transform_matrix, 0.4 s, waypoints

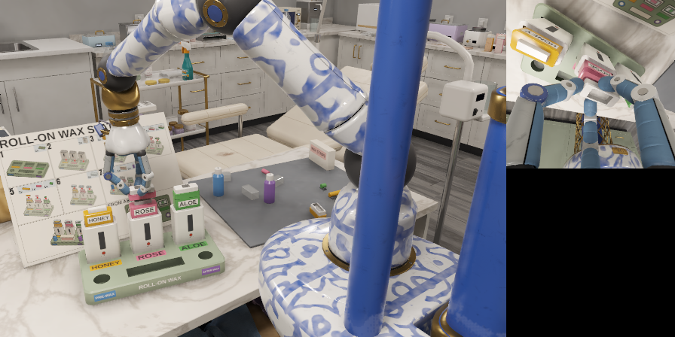R 507 241 187, 0 -5 -100, -22 -98 5, 22, tips 0 -18 145, 17 10 146, -17 10 146. Base. Camera -368 572 622, 74 -55 -39, -59 -81 1
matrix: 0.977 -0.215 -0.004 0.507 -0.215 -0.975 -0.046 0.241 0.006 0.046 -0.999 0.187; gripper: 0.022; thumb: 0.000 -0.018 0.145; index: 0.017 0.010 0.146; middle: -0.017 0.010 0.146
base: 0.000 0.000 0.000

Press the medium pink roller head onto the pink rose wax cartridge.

matrix: 0.977 -0.215 -0.001 0.507 -0.215 -0.976 -0.045 0.241 0.009 0.044 -0.999 0.172; gripper: 0.007; thumb: 0.000 -0.006 0.140; index: -0.002 -0.001 0.135; middle: 0.002 -0.001 0.135
